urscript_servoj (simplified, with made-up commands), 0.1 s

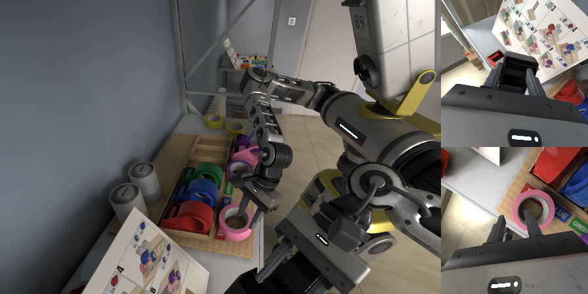R joints 106 1 -107 96 85 -64 71, 418 101 107, 31 16 -94, 46 -89 0, 40. L joints 123 73 -107 134 59 -89 83, 443 327 255, 68 31 -67, 42 -91 0, 49. Torso joints 448. Base. Camera 546 421 605, -12 -80 -59, -99 15 1
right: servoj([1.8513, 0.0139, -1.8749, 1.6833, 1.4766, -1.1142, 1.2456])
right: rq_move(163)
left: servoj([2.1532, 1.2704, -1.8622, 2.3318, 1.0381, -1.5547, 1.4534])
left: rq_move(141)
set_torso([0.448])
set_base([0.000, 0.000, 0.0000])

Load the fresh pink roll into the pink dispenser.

right: servoj([1.8384, 0.0081, -1.8855, 1.6803, 1.4605, -1.1084, 1.2624])
left: servoj([2.1541, 1.2695, -1.8605, 2.3302, 1.0435, -1.5556, 1.4513])
left: rq_move(185)
set_base([0.000, 0.000, -0.0001])
